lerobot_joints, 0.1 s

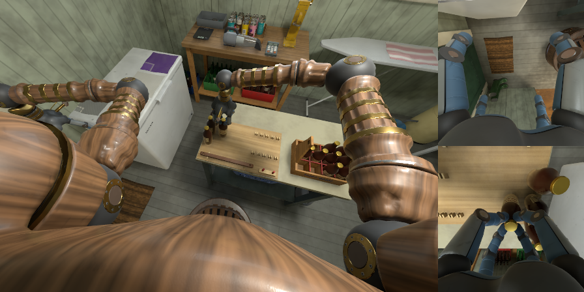R joints 10 88 -111 89 88 -69 39, 639 92 169, -1 0 -100, 76 65 -1, 20, tips 0 -19 178, 19 0 179, -1 20 179, -20 0 178. L joints 19 69 85 97 -70 -98 13, 334 811 235, -1 0 -100, 61 -80 0, 195, tips 0 110 179, 110 0 179, 0 -110 179, -110 0 179. Torso joints 457. Base. Camera 102 16 882, 45 9 -89, 19 -98 0
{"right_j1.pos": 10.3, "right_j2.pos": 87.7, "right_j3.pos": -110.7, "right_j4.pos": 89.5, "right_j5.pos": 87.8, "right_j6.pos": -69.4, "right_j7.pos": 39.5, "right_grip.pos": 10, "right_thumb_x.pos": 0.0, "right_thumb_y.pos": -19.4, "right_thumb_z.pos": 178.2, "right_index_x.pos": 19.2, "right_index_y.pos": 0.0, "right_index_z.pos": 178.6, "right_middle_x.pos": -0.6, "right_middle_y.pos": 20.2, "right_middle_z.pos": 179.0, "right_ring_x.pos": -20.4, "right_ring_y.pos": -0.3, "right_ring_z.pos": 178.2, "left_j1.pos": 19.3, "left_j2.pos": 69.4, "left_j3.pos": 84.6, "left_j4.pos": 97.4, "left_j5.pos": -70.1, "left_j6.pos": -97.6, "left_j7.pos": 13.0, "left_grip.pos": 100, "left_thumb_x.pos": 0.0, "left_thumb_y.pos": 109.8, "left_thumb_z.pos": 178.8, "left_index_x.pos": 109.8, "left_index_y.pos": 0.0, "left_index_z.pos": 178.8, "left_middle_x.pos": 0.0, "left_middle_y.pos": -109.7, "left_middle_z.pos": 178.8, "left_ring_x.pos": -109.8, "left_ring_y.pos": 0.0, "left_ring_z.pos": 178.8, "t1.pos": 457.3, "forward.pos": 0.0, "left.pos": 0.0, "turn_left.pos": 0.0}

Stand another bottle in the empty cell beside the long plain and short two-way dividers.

{"right_j1.pos": 13.0, "right_j2.pos": 89.8, "right_j3.pos": -109.7, "right_j4.pos": 93.5, "right_j5.pos": 88.6, "right_j6.pos": -70.4, "right_j7.pos": 40.3, "right_grip.pos": 3, "right_thumb_x.pos": 0.0, "right_thumb_y.pos": 0.5, "right_thumb_z.pos": 165.2, "right_index_x.pos": -10.8, "right_index_y.pos": 0.0, "right_index_z.pos": 158.6, "right_middle_x.pos": 0.4, "right_middle_y.pos": -11.8, "right_middle_z.pos": 158.0, "right_ring_x.pos": 9.6, "right_ring_y.pos": 0.7, "right_ring_z.pos": 158.2, "left_j1.pos": 19.1, "left_j2.pos": 68.9, "left_j3.pos": 85.1, "left_j4.pos": 97.3, "left_j5.pos": -69.5, "left_j6.pos": -97.1, "left_j7.pos": 13.0, "left_grip.pos": 100, "left_thumb_x.pos": 0.0, "left_thumb_y.pos": 109.8, "left_thumb_z.pos": 178.8, "left_index_x.pos": 109.8, "left_index_y.pos": 0.0, "left_index_z.pos": 178.8, "left_middle_x.pos": 0.0, "left_middle_y.pos": -109.8, "left_middle_z.pos": 178.8, "left_ring_x.pos": -109.8, "left_ring_y.pos": 0.0, "left_ring_z.pos": 178.8, "t1.pos": 466.0, "forward.pos": 0.1, "left.pos": -0.1, "turn_left.pos": 0.0}
